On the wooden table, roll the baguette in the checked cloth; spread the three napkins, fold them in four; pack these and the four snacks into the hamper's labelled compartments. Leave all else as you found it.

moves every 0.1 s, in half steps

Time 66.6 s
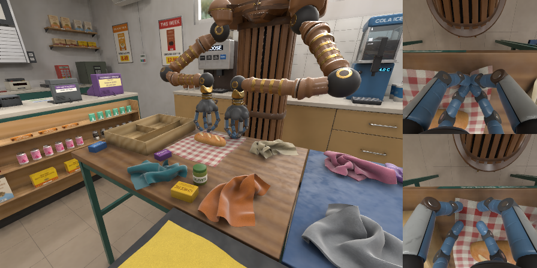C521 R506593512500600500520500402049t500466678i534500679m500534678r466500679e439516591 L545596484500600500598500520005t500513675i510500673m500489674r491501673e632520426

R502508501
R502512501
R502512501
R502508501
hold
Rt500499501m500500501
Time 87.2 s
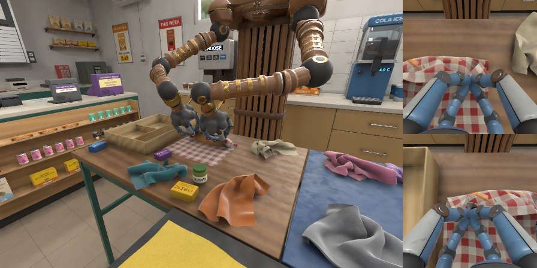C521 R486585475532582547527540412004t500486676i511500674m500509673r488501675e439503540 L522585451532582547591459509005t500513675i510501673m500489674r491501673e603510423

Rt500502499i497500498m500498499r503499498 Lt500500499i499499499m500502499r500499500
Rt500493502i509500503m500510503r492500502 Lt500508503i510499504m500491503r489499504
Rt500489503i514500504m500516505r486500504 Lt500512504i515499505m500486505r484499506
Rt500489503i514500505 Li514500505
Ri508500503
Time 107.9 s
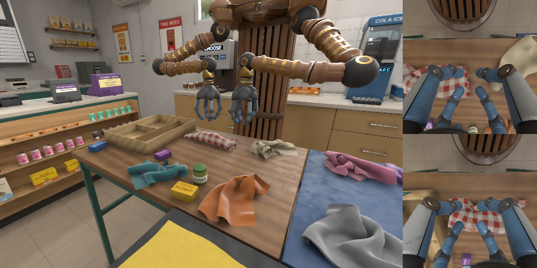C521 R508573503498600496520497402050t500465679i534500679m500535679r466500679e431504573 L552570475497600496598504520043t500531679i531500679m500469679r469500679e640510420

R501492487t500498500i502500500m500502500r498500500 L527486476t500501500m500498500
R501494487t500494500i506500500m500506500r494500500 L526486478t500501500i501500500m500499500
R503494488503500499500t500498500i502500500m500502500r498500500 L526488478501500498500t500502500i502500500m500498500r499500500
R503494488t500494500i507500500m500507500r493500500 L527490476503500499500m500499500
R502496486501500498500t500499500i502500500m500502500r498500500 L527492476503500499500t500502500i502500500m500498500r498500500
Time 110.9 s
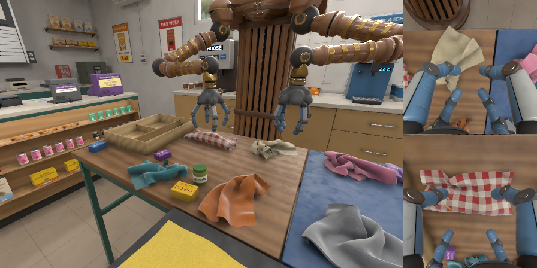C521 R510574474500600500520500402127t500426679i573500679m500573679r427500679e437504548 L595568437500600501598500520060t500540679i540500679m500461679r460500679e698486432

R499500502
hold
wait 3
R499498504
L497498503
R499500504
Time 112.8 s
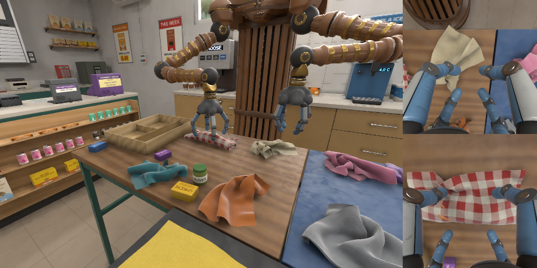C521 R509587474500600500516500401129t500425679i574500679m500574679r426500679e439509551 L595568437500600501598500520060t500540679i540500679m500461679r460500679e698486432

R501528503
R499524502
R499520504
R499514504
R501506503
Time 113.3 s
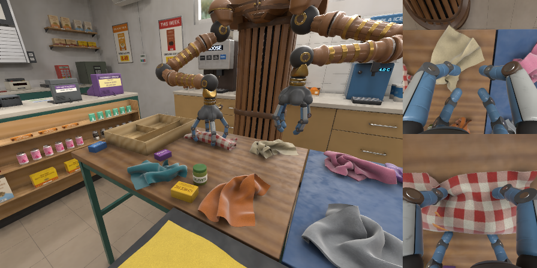C521 R509593474500600500516500401129t500425679i574500679m500574679r426500679e440512552 L595568437500600501598500520060t500540679i540500679m500461679r460500679e698486432

R501502503
hold
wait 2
Rt500504500i495500500m500495500r505500500
hold
Rt500504500
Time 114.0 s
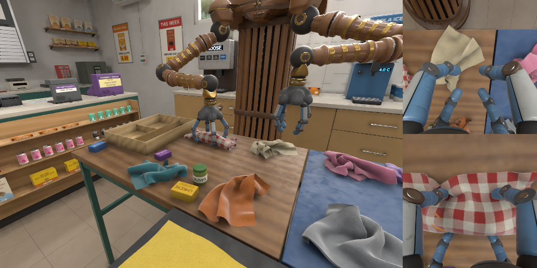C521 R509594474500600500516500401123t500428679i571500679m500571679r429500679e441513552 L595568437500600501598500520060t500540679i540500679m500461679r460500679e698486432

Rt500505500i495500500m500495500r505500500
Ri495500500m500495500r505500500
Rt500505500i495500500m500495500r505500500
Rt500505500i495500500m500495500r505500500
Rt500505500i495500500m500495500r505500500
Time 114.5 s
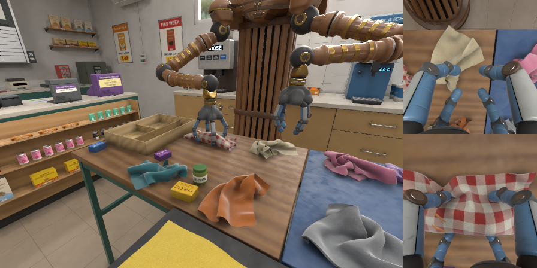C521 R509594474500600500516500401110t500435679i565500679m500564679r436500679e441513552 L595568437500600501598500520060t500540679i540500679m500461679r460500679e698486432

Rt500506500i495500500m500495500r505500500
Rt500506500i495500500m500494500r505500500
Rt500506500i495500500m500494500r506500500
Rt500506499i494500499m500494499r506500499
Rt500507499m500494499r506500499
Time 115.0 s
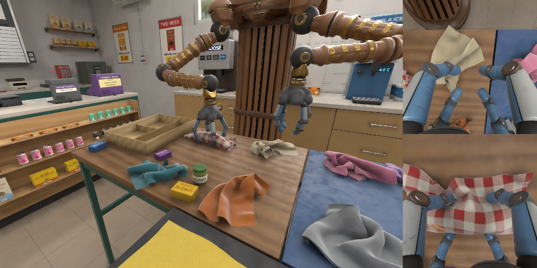C521 R509594474500600500516500401096t500443679i559499679m499559679r442501679e441512552 L595568437500600501598500520060t500540679i540500679m500461679r460500679e698486432

Ri494501499m500494499
Rt500501500i495501500r501499500
hold
Ri495501500m501494500
Ri494501499
Rm502494499
Ri494501499m502493499
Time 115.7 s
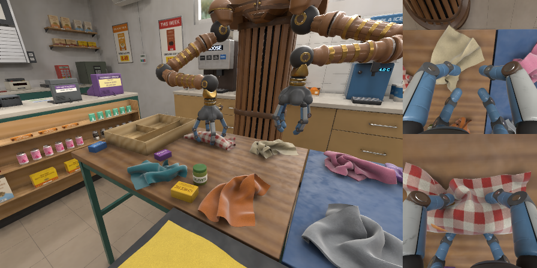C521 R509594474500600500516500401095t500443680i558498679m498557680r441501679e441512552 L595568437500600501598500520060t500540679i540500679m500461679r460500679e698486432

Rt500503499i496502499m502495499r503499499
Rt500507498i492502498m502491498r508499498
Rt500509498i489502498m502488497r511499498
hold
Rr510498498
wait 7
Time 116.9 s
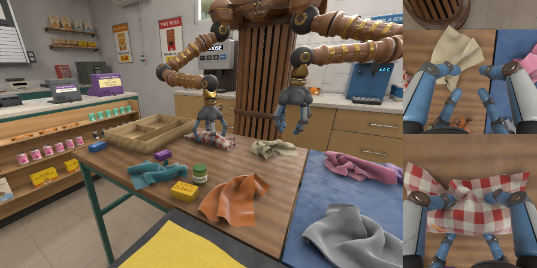C521 R509594474500600500516500401092t500444679i557497679m498556679r443503679e441512552 L595568437500600501598500520060t500540679i540500679m500461679r460500679e698486432

R499496502
R499490502
R502482501
R502476501i490503498
R504470501
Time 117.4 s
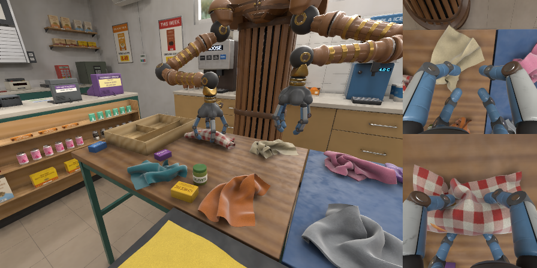C521 R509590474500600500516500401091t500445679i556497679m497555679r443503679e440512551 L595568437500600501598500520060t500540679i540500679m500461679r460500679e698486432

R504466500
R505466498500496500500
R505468498500492500500r510497498
R507466494500482500500e493472474
R508464490500472500500e492464467
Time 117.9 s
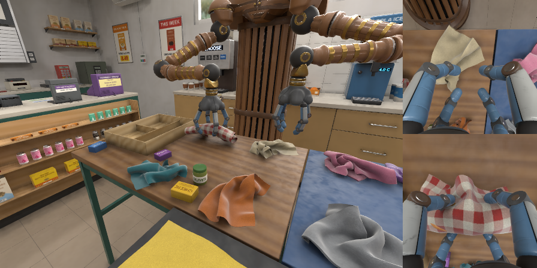C521 R511580472500600500526500403091t500445679i556497679m497555679r443503679e439507547 L595568437500600501598500520060t500540679i540500679m500461679r460500679e698486432

R508466490500468500500
R506470490500470500500
R504476491500470500500
R502484494500468500500
R499490497500468500500
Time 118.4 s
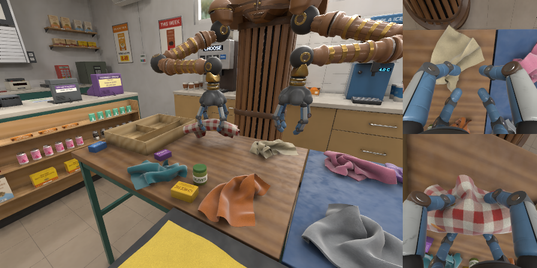C521 R513574469500600500554500416090t500445679i556497679m497555679r443503679e437499541 L595568437500600501598500520060t500540679i540500679m500461679r460500679e698486432

R498496499500470500500
R499498502500470500500
R499498502500470500500e496480490
R499498502500470500500
R497498501498470499500
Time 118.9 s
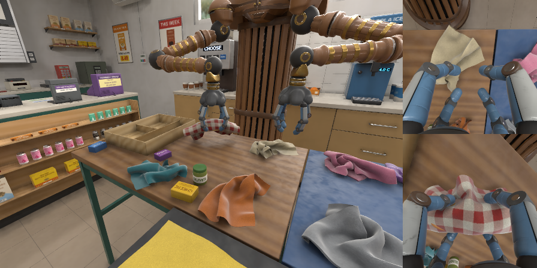C521 R513574469500600500574501433090t500445679i556497679m497555679r443503679e436494538 L595568437500600501598500520060t500540679i540500679m500461679r460500679e698486432

R497498501498470499500
R497498501500468500500m503490498
R499498502500468500500
R499498502500470500500e496478490
R499498502500470500500
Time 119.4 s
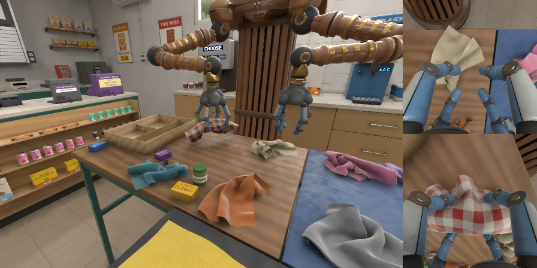C521 R512574468500600500592500461090t500445679i556497679m497554679r443504679e435489536 L595568437500600501598500520060t500540679i540500679m500461679r460500679e698486432

R497498503500470500500
R497498503500470500500
R499498504501468498500t500507498
R499498504501468498500
R497498503500470500500
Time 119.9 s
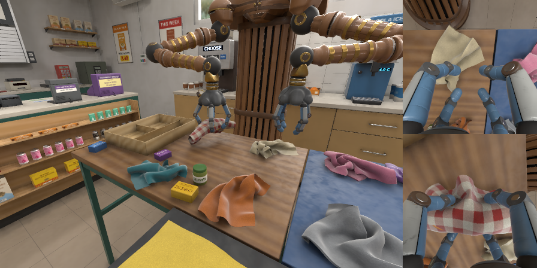C521 R512574468500600500599500488089t500445679i556497679m497554679r443504679e434484535 L595568437500600501598500520060t500540679i540500679m500461679r460500679e698486432

R497498503500470500500
R497498503500470500500i490503498e499482493
R497498503498472499500
R499498504498478499500
R499498504500484500500
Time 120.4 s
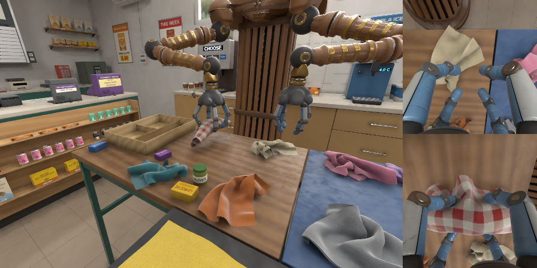C521 R511574469500600500599500516089t500445679i556497679m497554679r443504679e433480534 L595568437500600501598500520060t500540679i540500679m500461679r460500679e698486432

R499498504500490500500
hold
hold
hold
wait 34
R499500502498498499500
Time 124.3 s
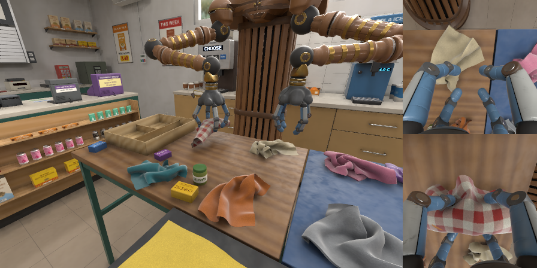C521 R511574469500600500598500519089t500445679i556497679m497554679r443504679e433480534 L595568437500600501598500520060t500540679i540500679m500461679r460500679e698486432

R499504504497498497500
R498510506495500491500
R499514504491500486500
R496516505489500485500
R495518507488500482500e484520556
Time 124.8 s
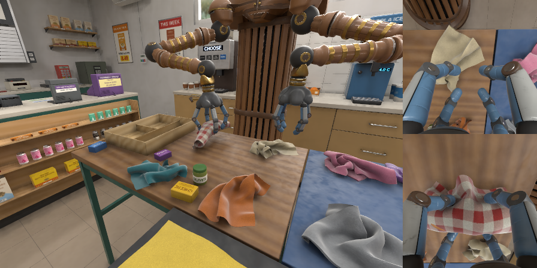C521 R511578469509599494598492520089t500445679i556497679m497554679r443504679e430484542 L595568437500600501598500520060t500540679i540500679m500461679r460500679e698486432

R496518505486500481500e485526563
R494518504486502481500e488530566
R495518507489500480500e491530565
R495516507489500480500e494528562
R493514506489500485500e497524555
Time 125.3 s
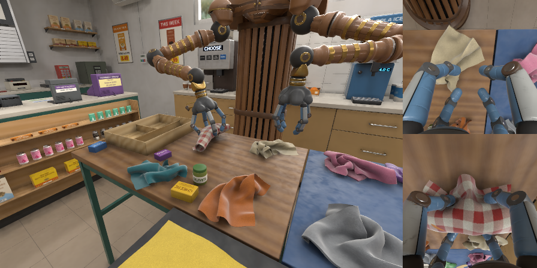C521 R510583469527595483595477522089t500445679i556497679m497554679r443504679e427491560 L595568437500600501598500520060t500540679i540500679m500461679r460500679e698486432

R490512509491500490500
R485512511494500493500
R480512513498502495500
R475512518
R475510520499500497500
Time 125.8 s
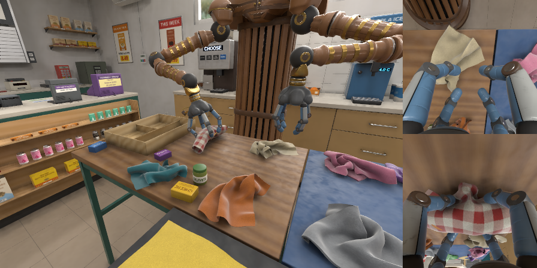C521 R507586471533592478593472523089t500445679i556497679m497554679r443504679e427494571 L595568437500600501598500520060t500540679i540500679m500461679r460500679e698486432

R475508520500500500500
R475506518500500504500
R475506518503500508500
R475506518507500509500
R478504517507500509500
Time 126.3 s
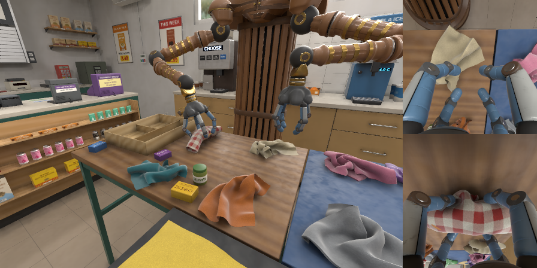C521 R499589477529594481594475522089t500445679i556497679m497553679r443504679e425491575 L595568437500600501598500520060t500540679i540500679m500461679r460500679e698486432

R479504515507500509500
R479504515506500511500
R481506514508500512500
R484506513509500514500
R485506511510500517500
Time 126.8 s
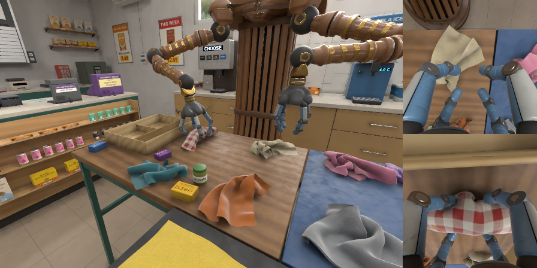C521 R493591480520597487596483521089t500445679i556497679m497554679r443504679e424488571 L595568437500600500598500520060t500540679i540500679m500461679r460500679e698486432

R487506510510500517500
R490506509509500514500
R493504508509500510500
R495504507506500507500
hold
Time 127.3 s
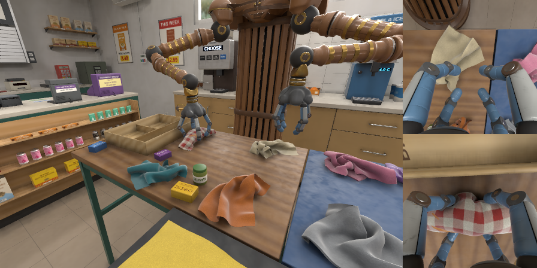C521 R490593483507600495598494520089t500445679i556497679m497554679r443505678e425485563 L595568437500600501598500520060t500540679i540500679m500461679r460500679e698486432

hold
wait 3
Rt500503499i494503498m503495498r506495499
Rt500493500i505503500m503506500r496495500
Rt500485500i514503500m503516500r488495500
Rt500484500i515503500m503517500r486496500
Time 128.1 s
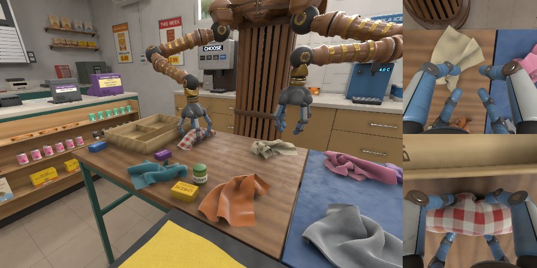C521 R490593483507600495598494520101t500438679i560499679m499559679r439501678e425486563 L595568437500600501598500520060t500540679i540500679m500461679r460500679e698486432

Ri512502500m501513500
Rt500496500i505501500m500506500
Rm500502500
hold
hold
R499492502t500501500
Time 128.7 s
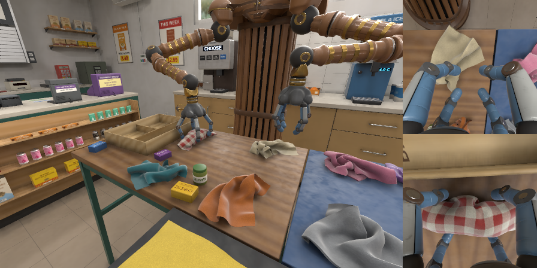C521 R490593483507600495598494520124t500428679i571500679m500572679r429500678e425486563 L595568437500600501598500520060t500540679i540500679m500461679r460500679e698486432

R501484503
R502472501501500503500
R502462501502500505500
R502454501502500505500e497466475
R502450501504500506500
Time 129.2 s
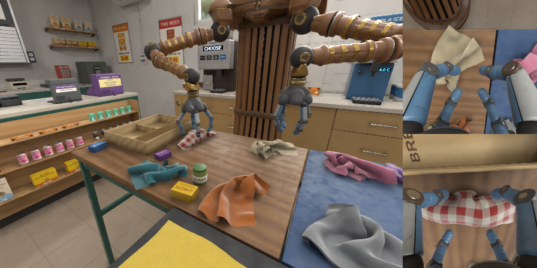C521 R490585483504600497598497519123t500429679i571500679m500572679r429500678e424480560 L595568437500600501598500520060t500540679i540500679m500461679r460500679e698486432

R503454499505500504500
R504460500505500504500m500499500r501500500
R505468498503506503500t500504500i494500500m500494500r506500500
R508474497501516503500t500502500i498500500m500498500r502500500
R510478496502524501500t500502500i497500500m500497500r503500500
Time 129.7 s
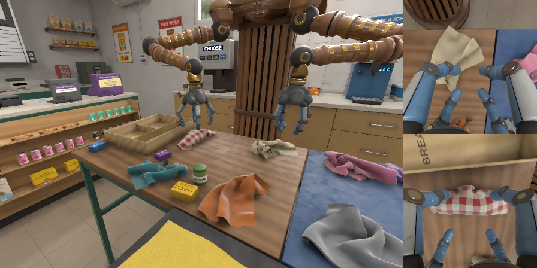C521 R491574482500600500599500513117t500431679i568500679m500568679r432500678e423474556 L595568437500600501598500520060t500540679i540500679m500461679r460500679e698486432

R514478493502528501500t500506500i493500499m500493499r507500500
R518480488500528500500t500500501i499500500m500499500r500500501
R522482483500528500500t500504500i495500500m500495500r505500500
R525484482500530500500i498500500m500498501r502500500
R527484481500530500500i497500500m500497500r504500500
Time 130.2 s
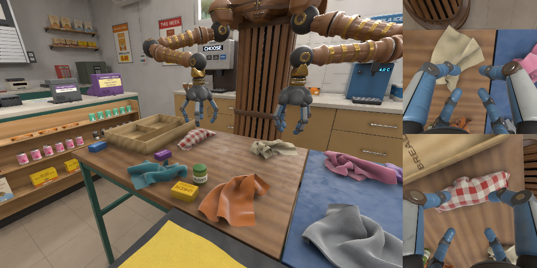C521 R496570478500600500599500488110t500435679i564500679m500564679r435500679e426477551 L595568437500600501598500520060t500540679i540500679m500461679r460500679e698486432

R530486480500528500500t500506499i492500499m500492499r508500499
R531488476500528500500t500504500i495500500m500496500r504500500
R533490477500528500500t500504500m500497500r503500500e518512462
R531490476498530499500i498500500m500498500r502500500e520510461
R530494478499530502500t500505500i493500499m500492499r508500499
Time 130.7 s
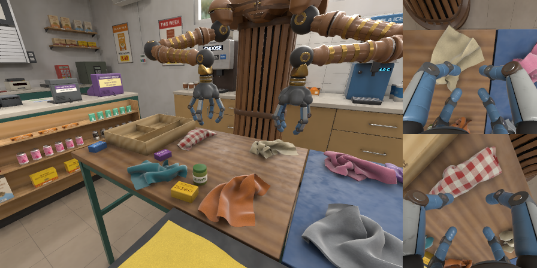C521 R505566470500600500591500458097t500441678i558500679m500558678r442500678e430481541 L595568437500600501598500520060t500540679i540500679m500461679r460500679e698486432

R530496480500528500500t500504500i496500500m500496500r504500500
R530496480498526499500t500504501i497500501m500497501r504500501
R530498480498524499500t500501500i499500500m500499500r501500500
R530498478500524500500t500504499i493500499m500493499r507500499
R530500478500522500500t500505500i496500500m500496500r504500500
